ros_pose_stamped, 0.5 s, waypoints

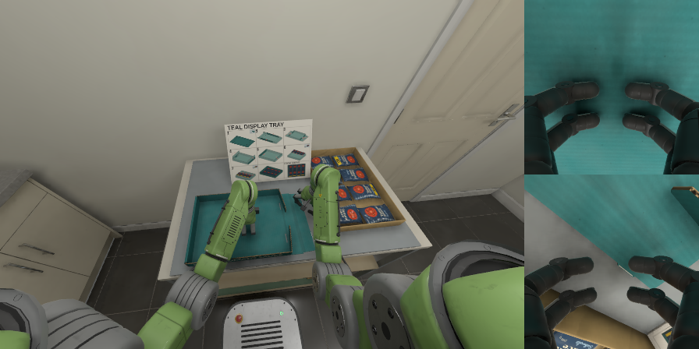R 499 -248 37, 14 3 -99, 69 71 12, 32, tips 18 -24 131, 18 24 131, -18 24 131, -18 -24 131. L 446 21 9, 0 0 -100, 100 1 0, 23, tips 19 20 130, 18 -20 130, -18 -20 130, -18 20 130. Base. Camera 110 -8 741, 65 -6 -76, -9 -100 0
right_pose: {position: {x: 0.4987, y: -0.2481, z: 0.0373}, orientation: {x: 0.376, y: 0.924, z: 0.041, w: 0.062}}
right_gripper: {position: 0.0324}
right_thumb: {thumb_x: 0.0185, thumb_y: -0.0242, thumb_z: 0.1305}
right_index: {index_x: 0.0184, index_y: 0.0241, index_z: 0.1309}
right_middle: {middle_x: -0.0184, middle_y: 0.0238, middle_z: 0.1307}
right_ring: {ring_x: -0.0184, ring_y: -0.0241, ring_z: 0.1306}
left_pose: {position: {x: 0.4456, y: 0.0207, z: 0.0090}, orientation: {x: -0.702, y: -0.712, z: 0.001, w: 0.001}}
left_gripper: {position: 0.0233}
left_thumb: {thumb_x: 0.0188, thumb_y: 0.0196, thumb_z: 0.1302}
left_index: {index_x: 0.0184, index_y: -0.0197, index_z: 0.1302}
left_middle: {middle_x: -0.0184, middle_y: -0.0200, middle_z: 0.1302}
left_ring: {ring_x: -0.0184, ring_y: 0.0197, ring_z: 0.1301}
base: {forward: 0.0000, left: 0.0000, turn_left: 0.000}

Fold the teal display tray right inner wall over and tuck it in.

right_pose: {position: {x: 0.4970, y: -0.2474, z: 0.0121}, orientation: {x: 0.380, y: 0.922, z: 0.040, w: 0.062}}
right_gripper: {position: 0.0323}
right_thumb: {thumb_x: 0.0185, thumb_y: -0.0243, thumb_z: 0.1308}
right_index: {index_x: 0.0184, index_y: 0.0241, index_z: 0.1311}
right_middle: {middle_x: -0.0184, middle_y: 0.0242, middle_z: 0.1308}
right_ring: {ring_x: -0.0184, ring_y: -0.0240, ring_z: 0.1312}
left_pose: {position: {x: 0.4444, y: 0.0215, z: -0.0046}, orientation: {x: -0.702, y: -0.712, z: 0.001, w: 0.001}}
left_gripper: {position: 0.0216}
left_thumb: {thumb_x: 0.0188, thumb_y: 0.0185, thumb_z: 0.1293}
left_index: {index_x: 0.0184, index_y: -0.0168, index_z: 0.1289}
left_middle: {middle_x: -0.0184, middle_y: -0.0171, middle_z: 0.1291}
left_ring: {ring_x: -0.0184, ring_y: 0.0165, ring_z: 0.1284}
